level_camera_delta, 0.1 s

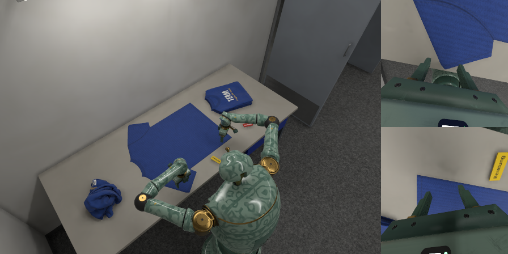R 204 1466 1097, 0 100 -1, -43 -1 -90, 65. L -89 1466 737, 0 100 -1, 77 0 64, 65. Base. Camera 2342, -2 77 63, 100 3 0

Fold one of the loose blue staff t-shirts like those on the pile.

R510508512501519500497 L512509504500500500497 B500500500
